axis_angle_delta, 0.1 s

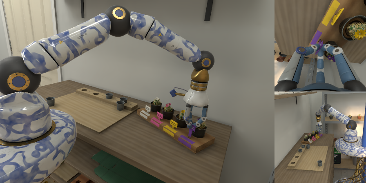R 481 -392 90, -3 0 -100, 93 -37 -3, 0, tips 0 -9 147, 5 4 146, -6 4 146. Base. Camera -167 -523 435, 81 49 -33, 53 -84 5

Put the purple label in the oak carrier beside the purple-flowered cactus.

position: 0.0 -0.1 -0.5; rotation: 0.28 0.78 0.56 0.9; gripper: 0.2; thumb: 0.0 1.4 -0.8; index: -1.5 -1.2 -1.1; middle: 1.5 -0.9 -1.1
base: 0.0 0.0 0.0
